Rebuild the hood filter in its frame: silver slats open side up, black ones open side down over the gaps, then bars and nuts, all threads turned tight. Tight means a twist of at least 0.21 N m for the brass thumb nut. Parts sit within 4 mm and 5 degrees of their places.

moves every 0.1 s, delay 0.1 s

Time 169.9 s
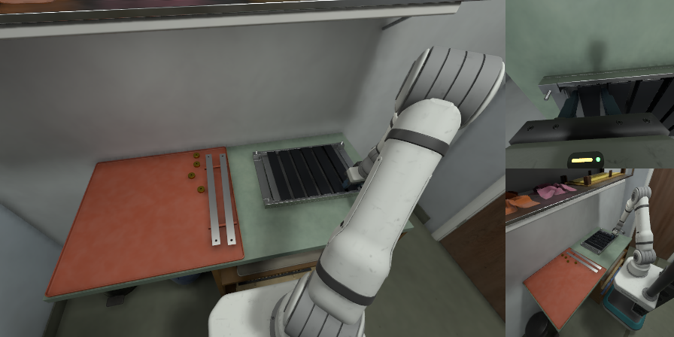C547 R594670385495595529401500485042e567538322

R479472499499500500500
R464474499498500499500
R452481498497500499500
R445490497496500500500
R443495497496500500500
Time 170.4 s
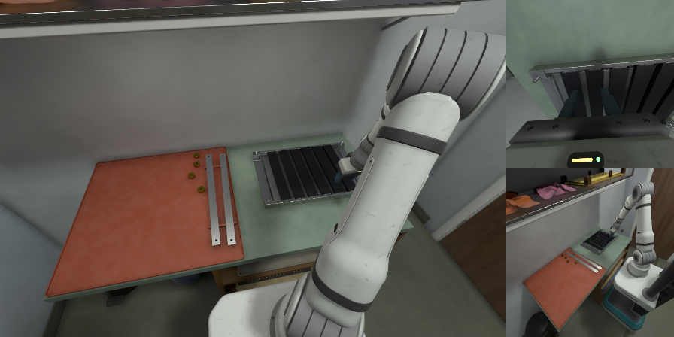C547 R582659384496596527401500485042e556530316

R443498497496500500497
R443499497496500500500
R442500496495500500500
R442500496495499499500
R442500496495499499500
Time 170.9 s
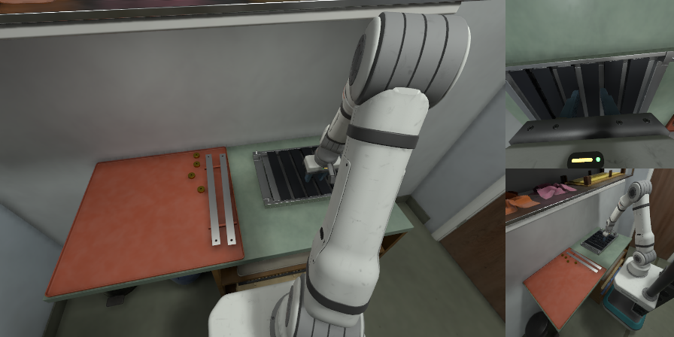C547 R553657382497598520401500485039e542527315

R443500497495500500500
R443500497494501500500
R443500497494500500500
R442500496495500500500
R443500496495500500500
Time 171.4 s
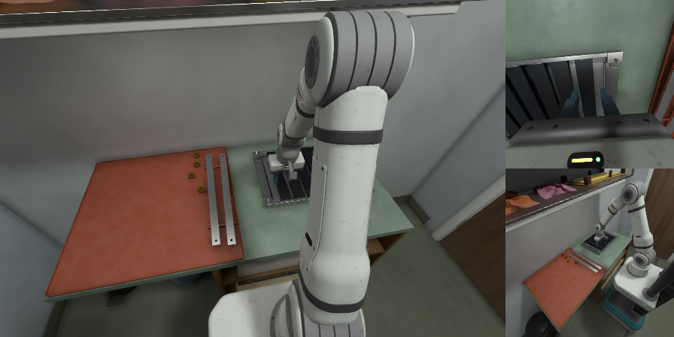C547 R521658380499600510401500484039e526527316

R443500497495500500497
R442502497496500500500
R443503497496500500500
R445504497497500500500
R453504498497500500500
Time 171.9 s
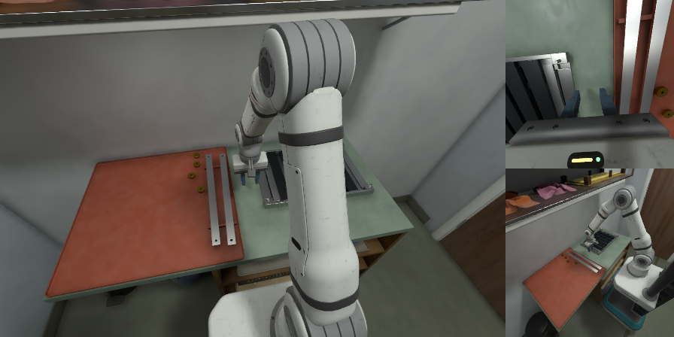C547 R495658379500600503401500484036e515530319

R465504498
R478502498499500501500
R487501499
R493501500
R496501500
